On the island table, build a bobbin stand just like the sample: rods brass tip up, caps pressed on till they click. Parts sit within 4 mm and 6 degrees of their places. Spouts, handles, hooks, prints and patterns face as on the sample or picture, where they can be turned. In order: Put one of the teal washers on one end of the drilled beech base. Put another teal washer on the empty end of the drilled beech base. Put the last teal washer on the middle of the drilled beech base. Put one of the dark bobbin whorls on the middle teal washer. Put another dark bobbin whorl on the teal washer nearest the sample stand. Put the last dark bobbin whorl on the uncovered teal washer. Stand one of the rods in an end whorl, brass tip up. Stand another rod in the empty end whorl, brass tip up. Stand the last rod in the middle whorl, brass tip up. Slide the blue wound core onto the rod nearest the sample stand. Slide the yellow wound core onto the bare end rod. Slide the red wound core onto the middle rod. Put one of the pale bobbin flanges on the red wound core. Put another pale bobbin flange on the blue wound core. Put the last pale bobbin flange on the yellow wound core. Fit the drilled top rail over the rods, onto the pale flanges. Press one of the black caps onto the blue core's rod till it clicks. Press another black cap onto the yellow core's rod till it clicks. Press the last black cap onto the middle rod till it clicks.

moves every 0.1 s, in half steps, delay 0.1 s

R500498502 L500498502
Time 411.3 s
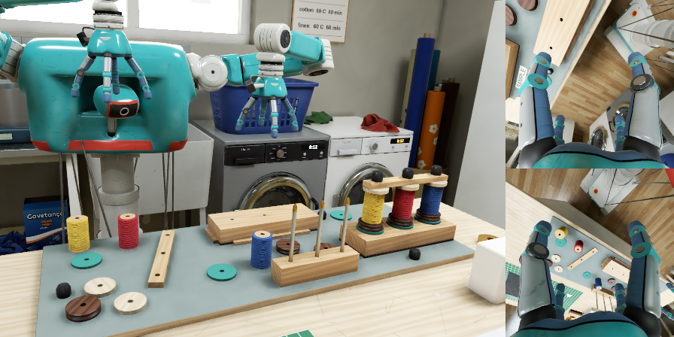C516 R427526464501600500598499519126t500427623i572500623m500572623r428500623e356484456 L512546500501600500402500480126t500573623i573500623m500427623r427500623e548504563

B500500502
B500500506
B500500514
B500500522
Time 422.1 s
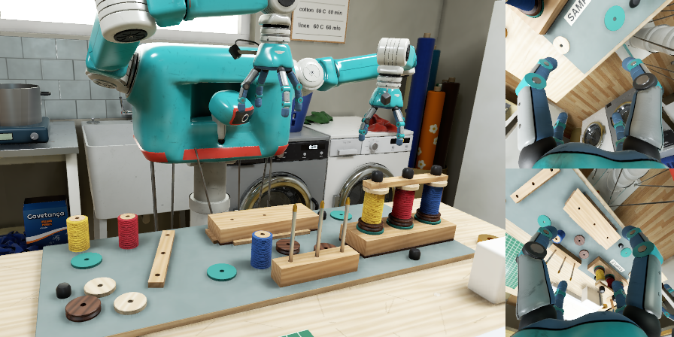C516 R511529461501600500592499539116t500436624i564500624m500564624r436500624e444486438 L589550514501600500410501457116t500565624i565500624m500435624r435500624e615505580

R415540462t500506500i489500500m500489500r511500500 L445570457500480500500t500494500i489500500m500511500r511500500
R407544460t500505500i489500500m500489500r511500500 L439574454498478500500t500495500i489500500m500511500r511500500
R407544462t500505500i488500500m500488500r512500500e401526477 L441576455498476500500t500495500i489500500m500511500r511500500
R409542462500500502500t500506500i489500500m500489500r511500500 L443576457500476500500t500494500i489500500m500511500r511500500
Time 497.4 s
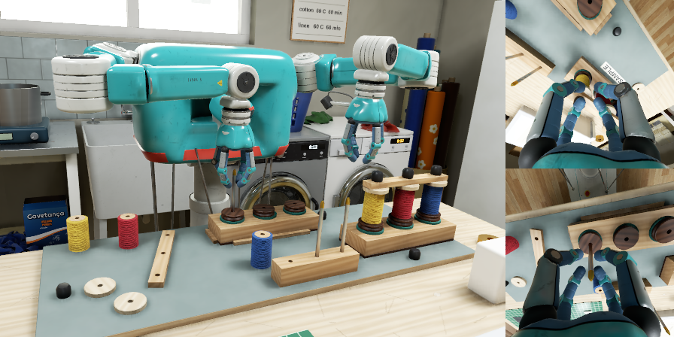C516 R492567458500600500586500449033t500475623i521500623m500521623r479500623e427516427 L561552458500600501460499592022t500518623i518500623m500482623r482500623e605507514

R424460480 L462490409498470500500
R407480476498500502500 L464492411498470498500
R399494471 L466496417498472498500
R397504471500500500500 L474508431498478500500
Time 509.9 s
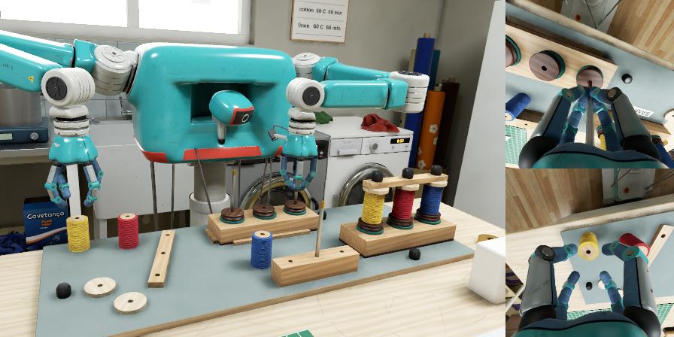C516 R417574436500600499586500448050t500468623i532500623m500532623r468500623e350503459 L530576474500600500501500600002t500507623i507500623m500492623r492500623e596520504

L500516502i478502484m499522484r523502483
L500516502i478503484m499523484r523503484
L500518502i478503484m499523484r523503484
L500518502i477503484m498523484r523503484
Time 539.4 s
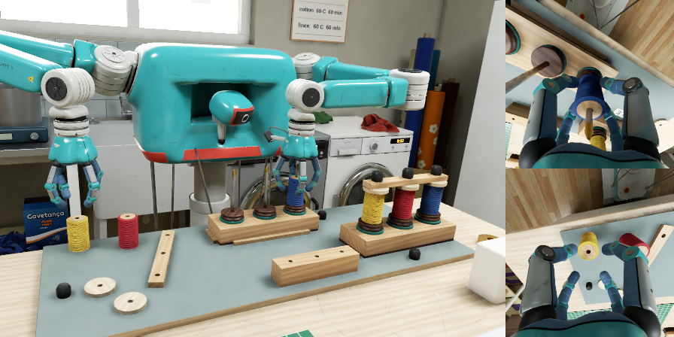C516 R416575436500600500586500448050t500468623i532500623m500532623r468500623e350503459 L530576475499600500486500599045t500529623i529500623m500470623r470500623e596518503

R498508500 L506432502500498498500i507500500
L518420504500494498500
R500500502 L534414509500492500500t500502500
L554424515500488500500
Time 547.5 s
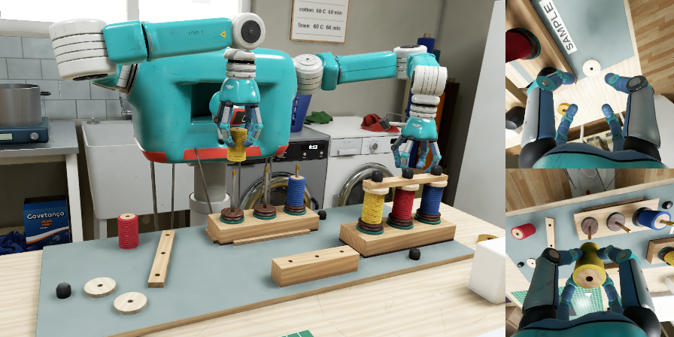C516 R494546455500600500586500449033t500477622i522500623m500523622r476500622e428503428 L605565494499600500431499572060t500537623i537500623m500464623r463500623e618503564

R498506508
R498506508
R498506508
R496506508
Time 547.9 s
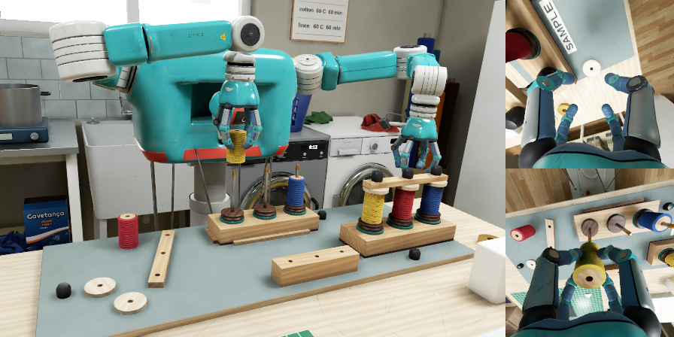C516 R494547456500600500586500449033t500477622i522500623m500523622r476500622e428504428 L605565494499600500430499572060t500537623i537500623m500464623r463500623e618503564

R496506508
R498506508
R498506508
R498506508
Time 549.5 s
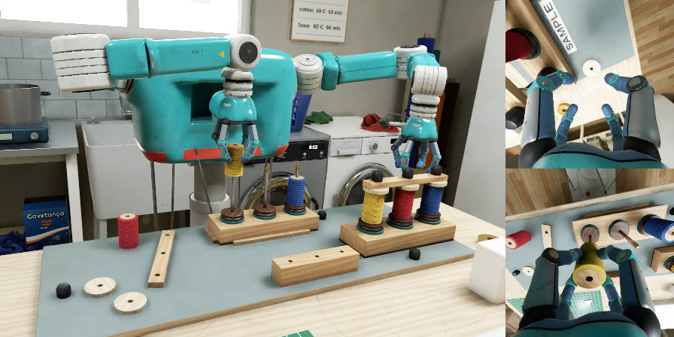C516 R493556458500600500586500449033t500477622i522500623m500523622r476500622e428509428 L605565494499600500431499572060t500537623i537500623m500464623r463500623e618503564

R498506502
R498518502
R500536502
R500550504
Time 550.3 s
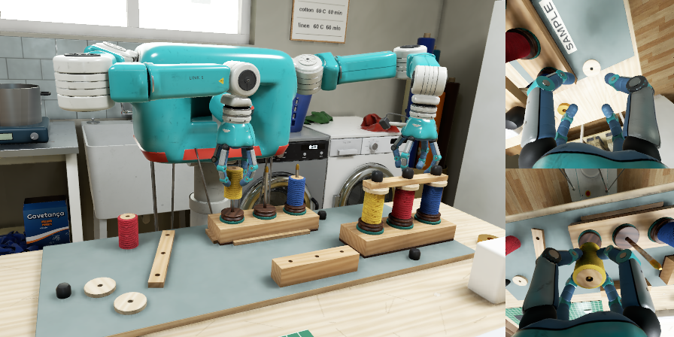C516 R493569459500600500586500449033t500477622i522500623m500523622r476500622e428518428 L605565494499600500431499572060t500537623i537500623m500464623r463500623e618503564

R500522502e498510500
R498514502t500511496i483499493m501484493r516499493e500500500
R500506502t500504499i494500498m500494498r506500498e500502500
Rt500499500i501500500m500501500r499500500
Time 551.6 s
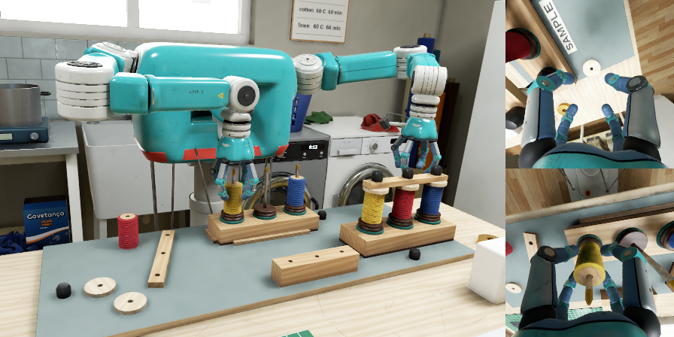C516 R493576459500600500586500449046t500470623i530500623m500529623r471500623e428520428 L605565494499600500430499572060t500537623i537500623m500464623r463500623e618503564

R492430500
R480424493
R464432487
R440458480
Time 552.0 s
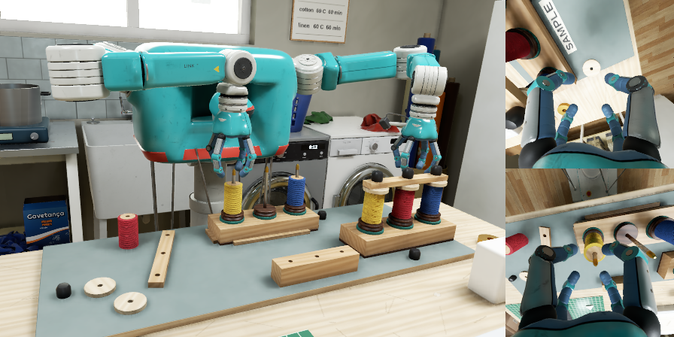C516 R490561457500600500586500449050t500468623i532500623m500532623r468500623e426513427 L605565494499600500430499572060t500537623i537500623m500464623r463500623e618503564

R421484474
R409508470
R405522468
R405532468
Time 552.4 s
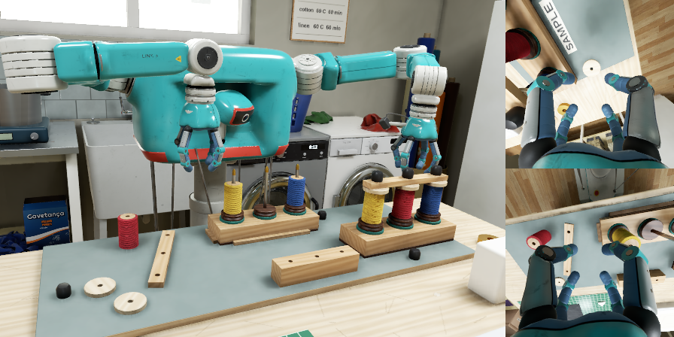C516 R472559451500600500586500449050t500468623i532500623m500532623r468500623e408510426 L605565494499600500431499572060t500537623i537500623m500464623r463500623e618503564

R407538468
R409540468500500500500
R413540470
R423538476
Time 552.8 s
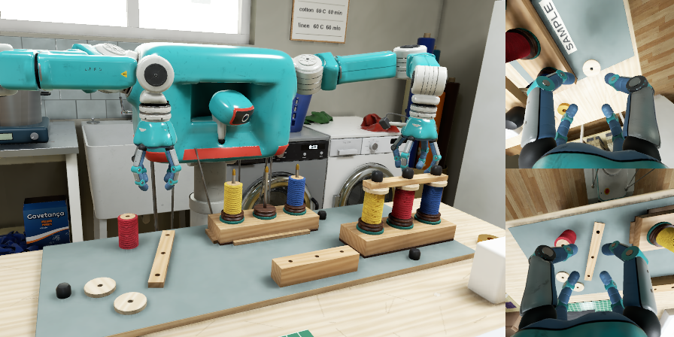C516 R452568444500600500586500449050t500468623i532500623m500532623r468500623e383514432 L605565494499600500430499572060t500537623i537500623m500464623r463500623e618503564

R438534480
R462526487
R482520494
R494510500
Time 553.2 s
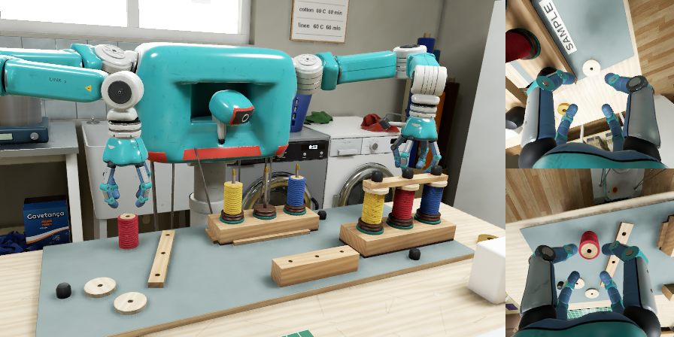C516 R440576440500600500586500449050t500468623i532500623m500532623r468500623e368514440 L605565494499600500430499572060t500537623i537500623m500464623r463500623e618503564

hold
hold
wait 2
R500506502
R502518502
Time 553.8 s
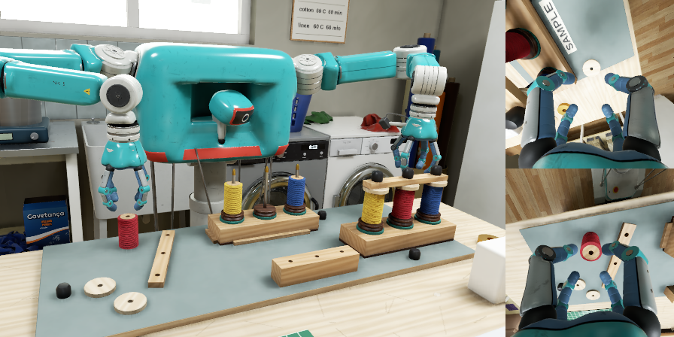C516 R440577440500600500586500449050t500468623i532500623m500532623r468500623e368515440 L605565494499600500431500572060t500537623i537500623m500464623r463500623e618503564

R502534502e504512496
R502546504e506520496 Le498492498
R502544502
R500538502
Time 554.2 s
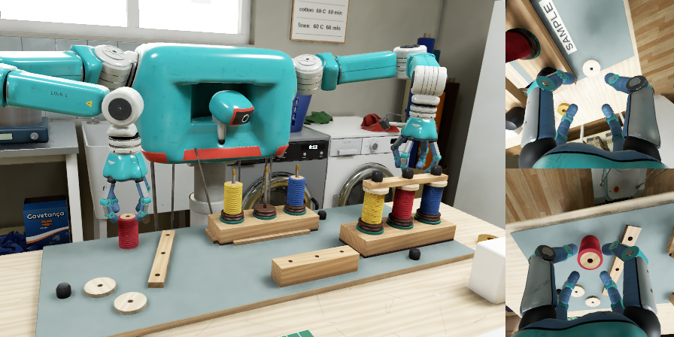C516 R440584440500600500586500449050t500468623i532500623m500532623r468500623e369518439 L605566494499600500430499572060t500537623i537500623m500464623r463500623e618503564

R500526502
R500514500
R498506500
hold
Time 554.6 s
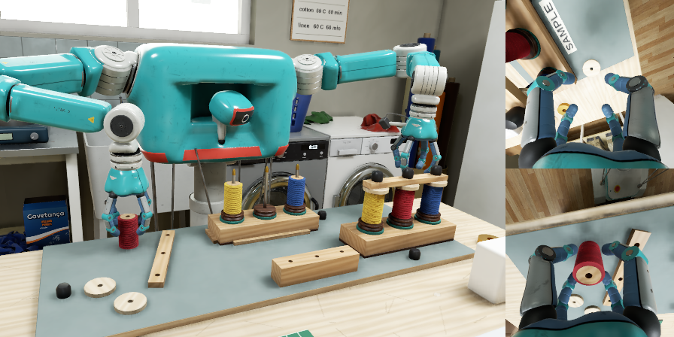C516 R440591440500600500586500449050t500468623i532500623m500532623r468500623e369522439 L605565494499600500431499572060t500537623i537500623m500464623r463500623e618502564

hold
Rt500504500i496500500m500497500r504500500
Rt500505500i495500500m500496500
Ri495500500r504500500
Rt500505500i495500500m500496500r504500500
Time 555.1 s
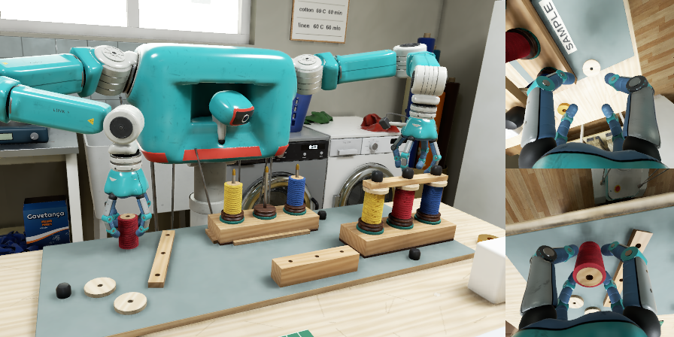C516 R440591440500600500586500449046t500471623i530500623m500530623r470500623e369522439 L605565494499600500430499572060t500537623i537500623m500464623r463500623e618502564

Rt500505500i495500500m500496500r504500500
Ri495500500m500496500r504500500
Rt500505500i495500500m500496500r504500500
Rt500499500i499500500m500501500r504500500
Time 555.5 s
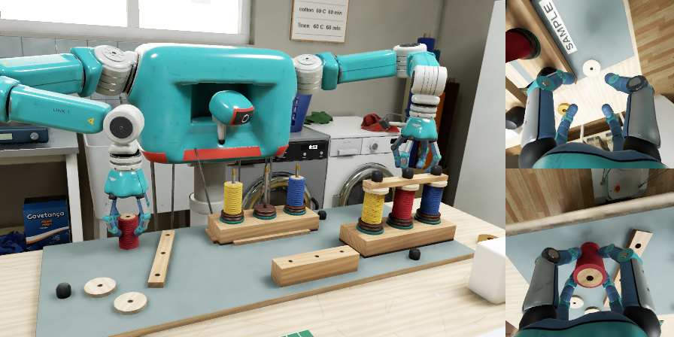C516 R440591440500600500586500449037t500476623i525500623m500526623r474500623e369522439 L605565494499600500430499572060t500537623i537500623m500464623r463500623e618502564

Rt500505498i492500497m500493498r507500498
Rt500514493i480500490m500481491r519500491
Rt500520490i471500484m500472486r527500486
Rt500516492i477500488m500478489r522500489
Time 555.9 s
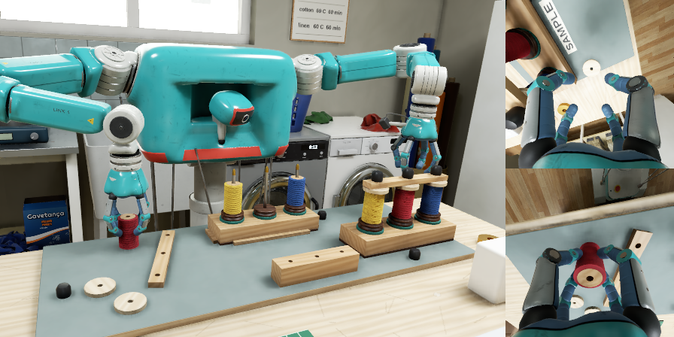C516 R440591440500600500586500449034t500477623i523500623m500525622r476500623e369522439 L605565494499600500430499572060t500537623i537500623m500464623r463500623e618502564

Rt500515493m500479490r521500490
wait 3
R500490502
R502482502
R510470504
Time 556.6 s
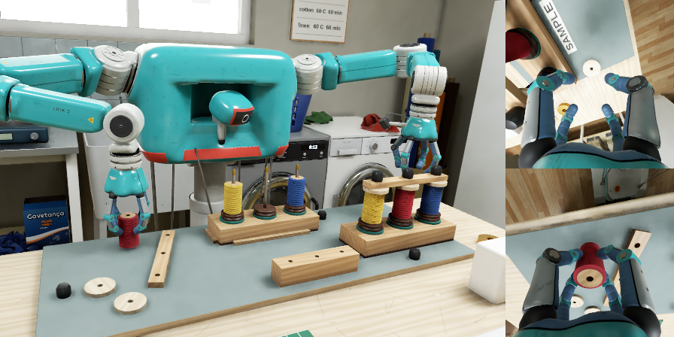C516 R440590440500600500586500449033t500478622i523500623m500524622r476500622e369522439 L605565494499600500430499572060t500537623i537500623m500464623r463500623e618502564

R522460509
R540450513
R554442517
R566436520
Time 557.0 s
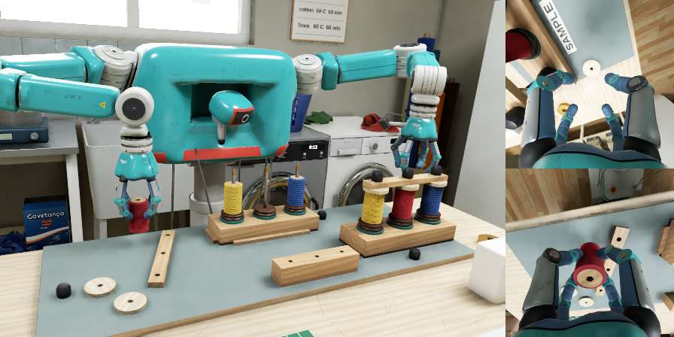C516 R447581442500600500586500449033t500478622i523500623m500524622r476500622e374520436 L605565494499600500430500572060t500537623i537500623m500464623r463500623e618502564

R571432522
R573430524
R573430526
R573432526t500516493i476500488m500477489r522500489
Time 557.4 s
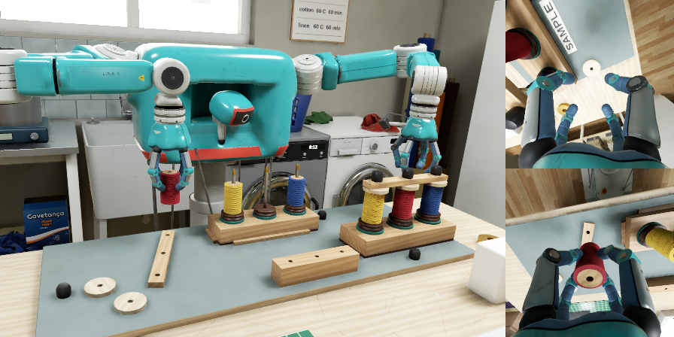C516 R463566447500600500586500449033t500478622i523500623m500524622r476500622e391516429 L605565494500600500430500572060t500537623i537500623m500464623r463500623e618502564

R575434524t500515493i478500489m500479490r521500490
R577436524
R579440526
R583446526
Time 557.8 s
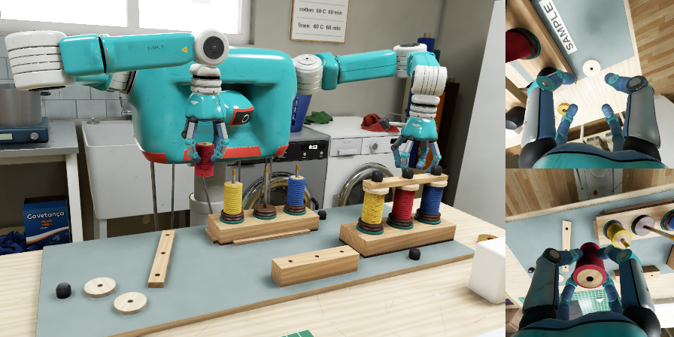C516 R480552452500600500586500449033t500478622i523500623m500524622r476500622e411509426 L605565494500600500430500572060t500537623i537500623m500464623r463500623e618502564

R587452528
R587466528
R587480528
R577496526
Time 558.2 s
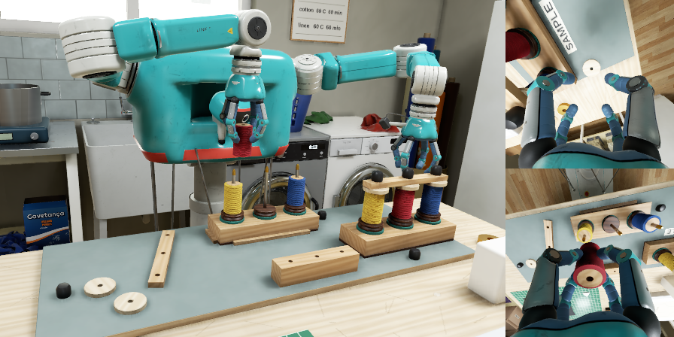C516 R500544458500600500586500449033t500478622i523500623m500524622r476500622e432502429 L605565494500600500430500572060t500537623i537500623m500464623r463500623e618502564

R563506522
R542508515
R524506509
hold
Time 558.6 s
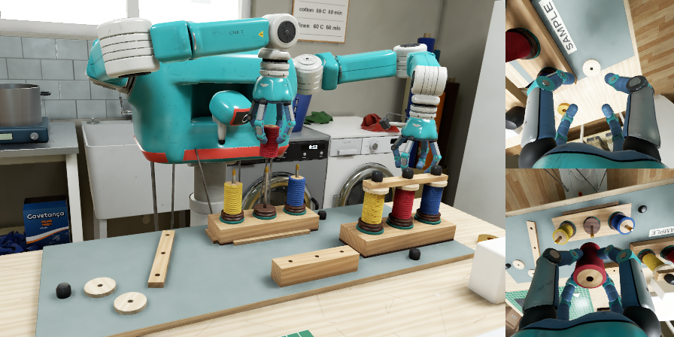C516 R512545462500600500586500449033t500478622i523500623m500524622r476500622e446502434 L605565494499600500430499572060t500537623i537500623m500464623r463500623e618502564

R500500502
R498498502
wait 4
R500498502
R498502506
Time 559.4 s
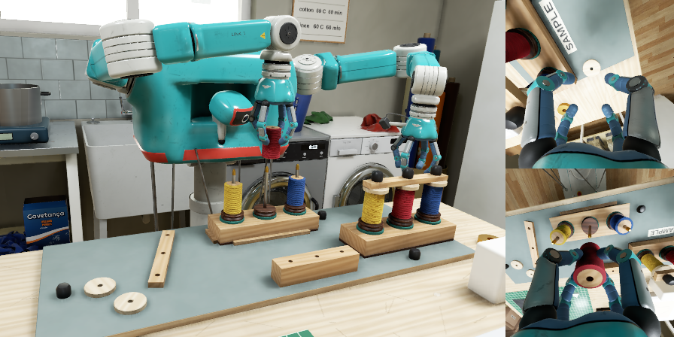C516 R513546462500600500586500449033t500478622i523500623m500524622r476500622e447502435 L605565494499600500430499572060t500537623i537500623m500464623r463500623e618502564

R498506508
R498506508
R498504508
R498504508
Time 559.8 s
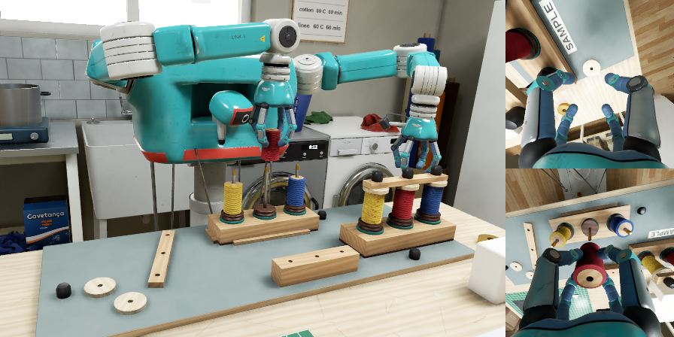C516 R512547463500600500586500449033t500478622i523500623m500524622r476500622e447503435 L605565494499600500430499572060t500537623i537500623m500464623r463500623e618502564

R498506508
R498506508
R498504508
R496504508
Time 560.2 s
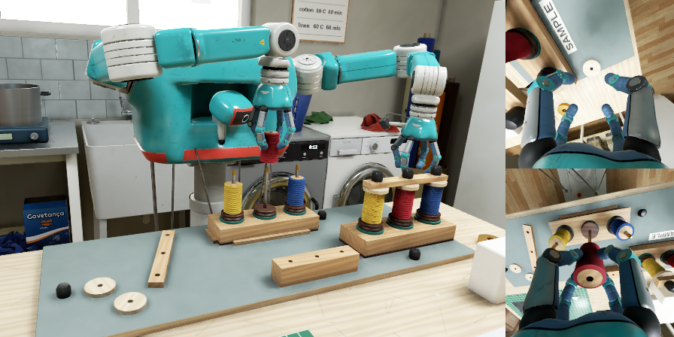C516 R512549465500600500586500449033t500478622i523500623m500524622r476500622e447504435 L605565494499600500430499572060t500537623i537500623m500464623r463500623e618502564

R496506508
R498506508
R498506508
R498506506
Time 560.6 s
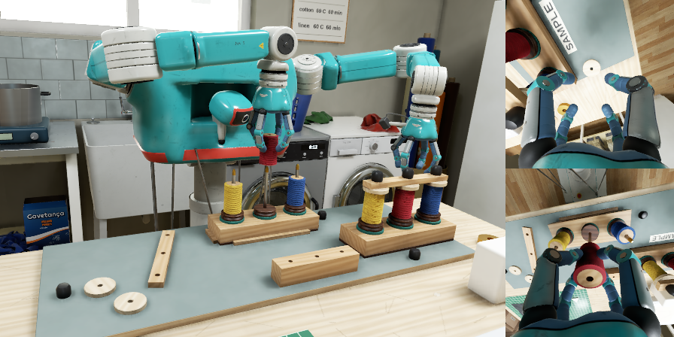C516 R512551466500600500586500449033t500478622i523500623m500524622r476500622e447505435 L605565494499600500430499572060t500537623i537500623m500464623r463500623e618502564

R498508502
R500508500
R500506502
R500506502
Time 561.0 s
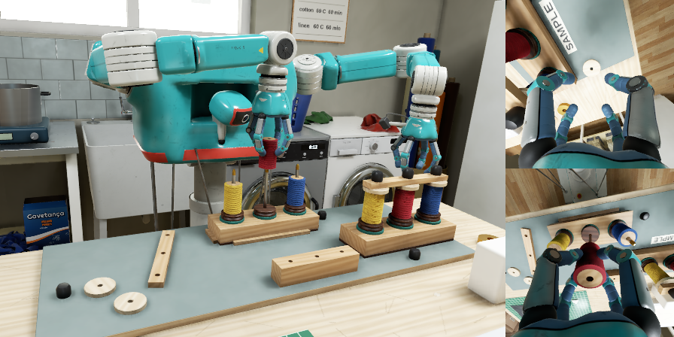C516 R511553466500600500586500449033t500478622i523500623m500524622r476500622e447506434 L605565494499600500430499572060t500537623i537500623m500464623r463500623e618502564

R500508502e500500500
R500508502
R498504500
hold
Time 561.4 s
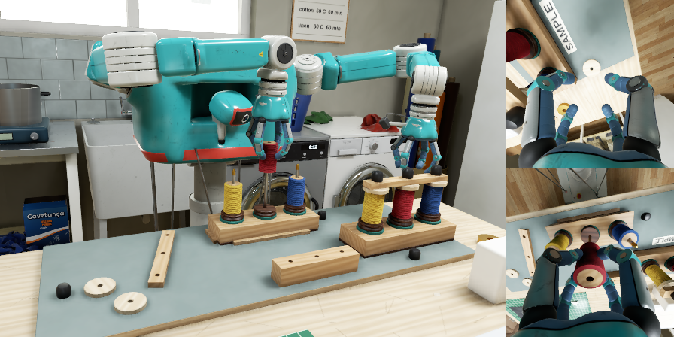C516 R511555467500600500586500449033t500478622i523500623m500524622r476500622e447507434 L605565494499600500430500572060t500537623i537500623m500464623r463500623e618502564

hold
R500498502
hold
R500502502
R500510502
